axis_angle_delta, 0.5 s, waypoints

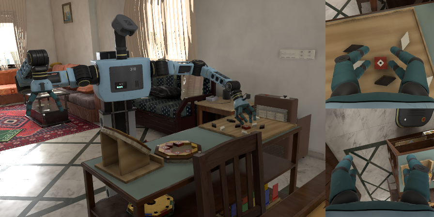R 337 -463 1061, 0 0 -100, 0 100 0, 112, tips 19 -66 131, 19 66 131, -19 66 131, -19 -66 131. L 483 562 879, 61 0 -79, -1 -100 0, 44, tips 19 30 131, 19 -30 131, -19 -30 131, -19 30 131. Base. Camera 1638 -564 1342, -86 44 -24, 46 88 -4

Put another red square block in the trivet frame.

right position: 0.0 0.0 0.0; thumb: 0.0 0.0 0.0; index: 0.0 0.0 0.0; middle: 0.0 0.0 0.0; ring: 0.0 0.0 0.0
left position: 0.0 -0.2 -0.4; rotation: -0.01 0.11 0.99 0.5; gripper: 4.4; index: 0.0 0.0 0.0; middle: 0.0 0.0 0.0; ring: 0.0 0.0 0.0
base: 0.0 0.0 0.0
